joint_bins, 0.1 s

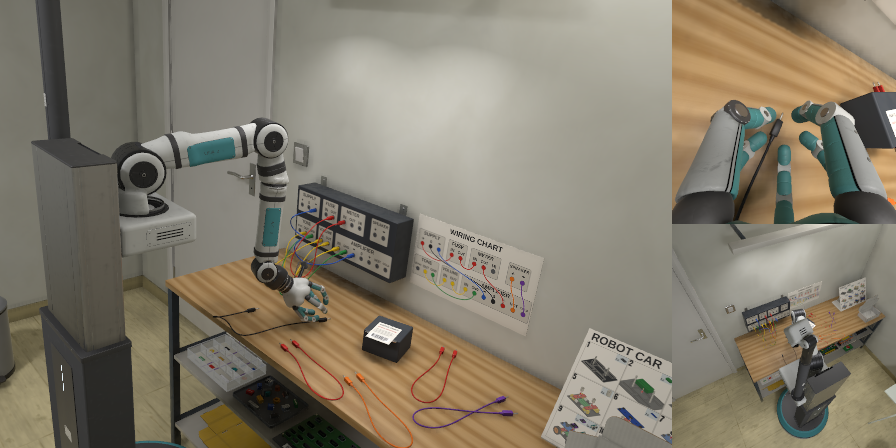R joints 13 72 111 8 -54 109, 592 -151 812, 71 -28 -64, -53 -81 -24, 42, tips 0 -29 147, 27 -9 147, 17 23 147, -18 25 147, -29 -10 147. Torso joints 844. Base. Camera -532 -1284 1688, 68 65 -34, 72 -69 9

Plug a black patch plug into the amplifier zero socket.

129 132 123 127 130 128 68 128 128 128 128 128 128 128 128 128 128 128 128 128 128 128 128 128 128 128
